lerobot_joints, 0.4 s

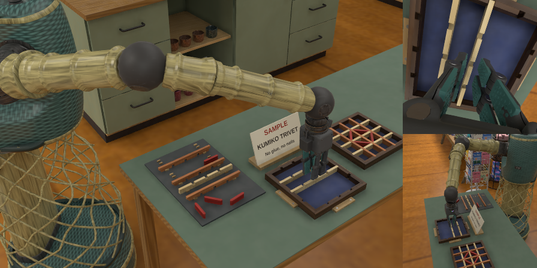R joints 112 25 38 61 -52 -63 -19, 978 -315 60, 6 -1 -100, 62 -79 5, 20. Torso joints 621. Base. Camera 747 -1397 982, -7 80 -59, 100 7 -3
{"j1.pos": 111.6, "j2.pos": 25.5, "j3.pos": 38.4, "j4.pos": 61.3, "j5.pos": -51.7, "j6.pos": -63.5, "j7.pos": -19.4, "grip.pos": 18, "t1.pos": 621.3, "forward.pos": 0.0, "left.pos": 0.0, "turn_left.pos": 0.0}

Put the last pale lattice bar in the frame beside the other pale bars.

{"j1.pos": 124.7, "j2.pos": 30.3, "j3.pos": 28.8, "j4.pos": 85.9, "j5.pos": -66.0, "j6.pos": -42.0, "j7.pos": -1.2, "grip.pos": 18, "t1.pos": 621.0, "forward.pos": 0.1, "left.pos": 0.0, "turn_left.pos": 0.0}
